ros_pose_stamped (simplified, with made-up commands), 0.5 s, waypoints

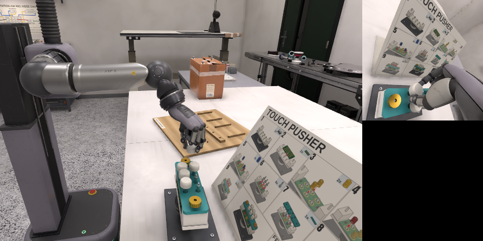R 497 -556 920, 0 1 -100, 70 -72 -1, 12, tips 12 22 105, 12 56 105, 6 38 53, -9 36 47. Base. Camera 362 -1067 1220, 19 90 -39, 98 -20 2
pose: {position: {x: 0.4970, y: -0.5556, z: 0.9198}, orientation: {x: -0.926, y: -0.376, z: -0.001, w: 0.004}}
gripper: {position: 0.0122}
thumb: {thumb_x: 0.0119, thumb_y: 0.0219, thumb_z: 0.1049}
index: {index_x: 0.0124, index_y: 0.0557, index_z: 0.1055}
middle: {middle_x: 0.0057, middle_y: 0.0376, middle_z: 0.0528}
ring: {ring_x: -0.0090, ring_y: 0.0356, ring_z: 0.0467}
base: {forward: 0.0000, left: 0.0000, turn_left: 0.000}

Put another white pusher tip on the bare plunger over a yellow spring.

pose: {position: {x: 0.4961, y: -0.6131, z: 0.9047}, orientation: {x: -0.932, y: -0.362, z: -0.003, w: 0.002}}
gripper: {position: 0.0000}
thumb: {thumb_x: 0.0126, thumb_y: 0.0327, thumb_z: 0.1026}
index: {index_x: 0.0137, index_y: 0.0466, index_z: 0.1031}
middle: {middle_x: 0.0057, middle_y: 0.0377, middle_z: 0.0527}
ring: {ring_x: -0.0090, ring_y: 0.0356, ring_z: 0.0466}
base: {forward: 0.0001, left: 0.0002, turn_left: 0.000}
